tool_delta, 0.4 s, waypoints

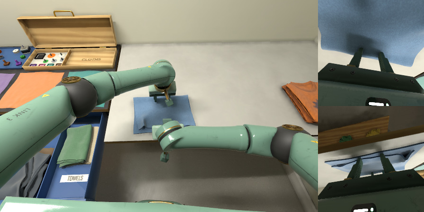R 29 574 294, -3 83 55, -100 1 -7, 52. L 13 567 446, -1 98 21, -100 1 -7, 46. Base. Head 3 54. Camera 1394, 0 81 58, 100 0 0

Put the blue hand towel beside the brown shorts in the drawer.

R502500504500500500500 L501500507500500500500 B499500500
